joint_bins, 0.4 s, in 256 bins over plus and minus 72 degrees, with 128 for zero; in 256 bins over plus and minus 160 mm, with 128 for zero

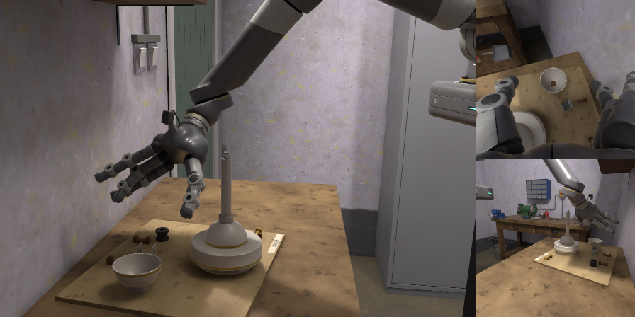R joints -3 64 -23 83 -62 -65 158, 810 24 174, 52 57 -64, 74 -67 0, 142, tips 0 -84 176, 30 125 157, 0 81 178, -30 122 159. Torso joints 925. Camera 856 937 482, -22 -94 -24, -97 23 1

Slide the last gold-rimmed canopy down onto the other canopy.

132 146 132 107 128 125 127 238 128 128 128 128 128 128 128 128 128 128 128 128 128
